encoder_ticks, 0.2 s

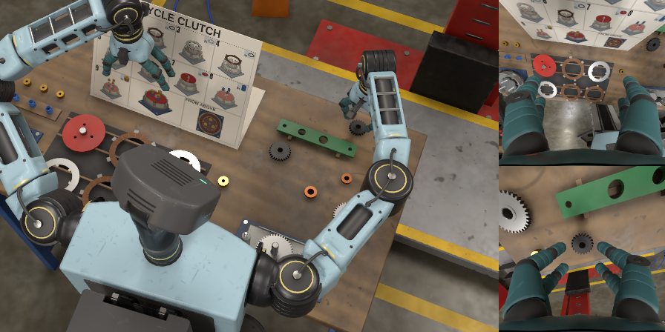R joints 87 32 -89 51 -92 88 130, 616 -289 63, 0 -1 -100, 36 93 -1, 43, tips 18 -30 131, 19 29 131, -19 29 131, -19 -29 131. L joints 126 47 -97 99 -62 106 -36, 433 200 307, 0 0 -100, 0 -100 0, 112, tips 19 66 131, 19 -66 131, -19 -66 131, -19 66 131. Torso joints 684. Base. Camera -268 -238 1466, 43 11 -90, 28 -96 1
3036,2417,1033,2632,1002,3044,3525,43,18,-30,131,19,29,131,-19,29,131,-19,-29,131,3486,2586,949,3170,1339,3252,1637,112,19,66,131,19,-66,131,-19,-66,131,-19,66,131,684,0,0,2048

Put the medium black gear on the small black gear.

3024,2417,1033,2630,1003,3031,3522,43,18,-30,131,19,30,131,-19,29,131,-19,-30,131,3486,2586,949,3171,1339,3252,1638,112,19,66,131,19,-66,131,-19,-66,131,-19,66,131,684,0,0,2048
